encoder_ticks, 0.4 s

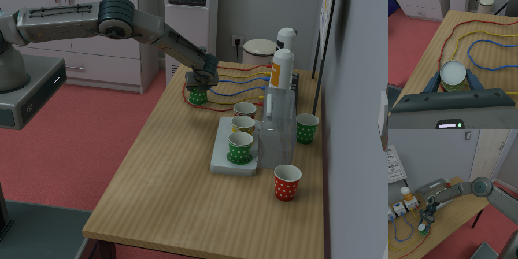R joints 1 75 35 67 16 47 71, 621 341 59, -21 68 -70, 95 31 2, 60. Torso joints 550. Base. Camera 857 -1207 856, -13 84 -53, 99 17 2
2057,2905,2445,2811,2226,2587,2860,60,550,0,0,2048

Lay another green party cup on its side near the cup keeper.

2056,2905,2445,2810,2226,2588,2861,56,550,0,0,2048
